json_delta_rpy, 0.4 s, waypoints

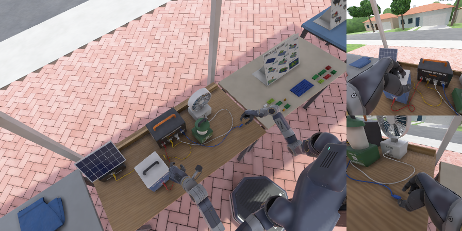R 508 -274 46, 4 53 -85, 100 -8 0, 14, tips 15 26 125, 15 67 125, 6 43 74, -10 40 66, -22 39 60. L 579 363 370, 44 -40 -80, -86 -43 -25, 16, tips 16 -25 125, 15 -69 125, 6 -43 74, -10 -40 66, -21 -39 59. Base. Camera 308 483 1426, 42 -27 -87, -71 -69 -13

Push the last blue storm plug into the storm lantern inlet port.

{"right": {"position": {"x": 1.0, "y": 12.1, "z": -28.4}, "rotation": {"roll": 0.0, "pitch": 0.1, "yaw": -0.5}, "thumb": {"thumb_x": -0.2, "thumb_y": 0.1, "thumb_z": 0.0}, "index": {"index_x": 0.0, "index_y": 0.5, "index_z": -0.5}, "middle": {"middle_x": 0.2, "middle_y": 0.0, "middle_z": 0.1}, "ring": {"ring_x": 0.0, "ring_y": 0.0, "ring_z": 0.1}, "little": {"little_x": 0.2, "little_y": 0.0, "little_z": 0.1}}, "left": {"position": {"x": -0.1, "y": 0.0, "z": 0.1}, "thumb": {"thumb_x": 0.0, "thumb_y": -0.1, "thumb_z": 0.0}, "index": {"index_x": 0.1, "index_y": -0.3, "index_z": -0.2}, "middle": {"middle_x": -0.1, "middle_y": -0.4, "middle_z": -0.3}, "ring": {"ring_x": -0.1, "ring_y": 0.1, "ring_z": 0.0}, "little": {"little_x": 0.3, "little_y": 0.0, "little_z": 0.0}}, "base": {"forward": 0.0, "left": -0.1, "turn_left": 0.0}}
